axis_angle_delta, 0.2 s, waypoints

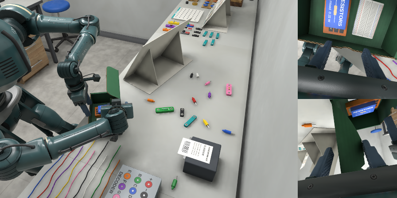R 514 -87 940, -15 85 -50, -99 -17 1, 59. L 374 -41 876, 18 3 -98, 16 -99 0, 62. Base. Camera 656 -713 1558, -2 73 -68, 100 3 0

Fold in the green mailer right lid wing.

right position: 0.1 0.0 0.0; rotation: 0.34 0.03 -0.94 0.2; gripper: 5.9
left position: 0.0 0.1 -0.5; rotation: 0.21 0.98 0.00 0.4; gripper: 6.2
base: 0.0 0.0 0.0
